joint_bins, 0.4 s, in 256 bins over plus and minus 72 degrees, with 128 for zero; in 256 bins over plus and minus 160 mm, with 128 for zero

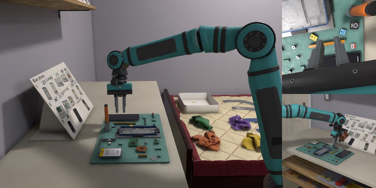R joints 20 12 94 9 80 60, 720 -204 890, -3 18 -98, 99 14 0, 21. Base. Camera 538 821 1274, 8 -95 -29, -100 -8 -1

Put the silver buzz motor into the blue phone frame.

129 139 120 128 127 126 48 128 128 128
